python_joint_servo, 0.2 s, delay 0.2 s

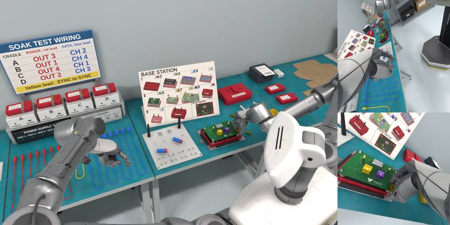R joints 81 89 -110 140 31 -66 112, 525 -357 54, 0 1 -100, 92 -39 0, 26, tips 15 30 134, 25 72 136, 7 72 135, -11 44 71. L joints 114 91 -103 117 134 -63 -49, 512 321 231, 0 15 -99, -6 99 15, 0, tips 27 -85 102, 31 -119 131, 6 -44 70, -11 -41 63. Torso joints 625. Base. Camera -113 455 998, 65 -40 -65, -54 -84 -1
right.servo_j([1.420, 1.556, -1.915, 2.440, 0.548, -1.147, 1.962])
right.gripper.move(0.026)
right.move_thumb(0.015, 0.030, 0.134)
right.move_index(0.025, 0.072, 0.136)
right.move_middle(0.007, 0.072, 0.135)
right.move_ring(-0.011, 0.044, 0.071)
left.servo_j([1.993, 1.587, -1.802, 2.047, 2.337, -1.106, -0.859])
left.gripper.move(0.000)
left.move_thumb(0.027, -0.085, 0.102)
left.move_index(0.031, -0.119, 0.131)
left.move_middle(0.006, -0.044, 0.070)
left.move_ring(-0.011, -0.041, 0.063)
torso.move(0.625)
base.move(0.000, 0.000, 0.000)

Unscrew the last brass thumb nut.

right.servo_j([1.489, 1.335, -1.831, 2.394, 0.990, -1.627, 2.593])
right.move_thumb(0.016, 0.030, 0.134)
right.move_index(0.026, 0.071, 0.135)
right.move_middle(0.007, 0.071, 0.135)
right.move_ring(-0.011, 0.043, 0.071)
left.servo_j([1.995, 1.589, -1.801, 2.050, 2.337, -1.107, -0.857])
left.move_thumb(0.027, -0.085, 0.103)
left.move_middle(0.006, -0.043, 0.070)
left.move_ring(-0.010, -0.040, 0.064)
